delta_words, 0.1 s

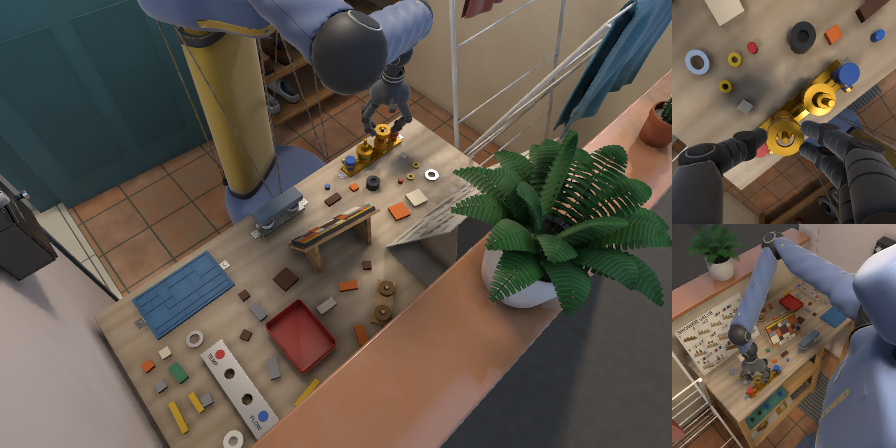R 151 907 950, -4 100 0, -100 -4 5, 41, tips 0 -33 176, 15 31 178, -15 31 178. Base. Camera 1009, 0 84 55, 100 -1 0

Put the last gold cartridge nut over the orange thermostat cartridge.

R down 5 away 1 tipaway 0 close 15t500512497i500491498m500491498 B500500500
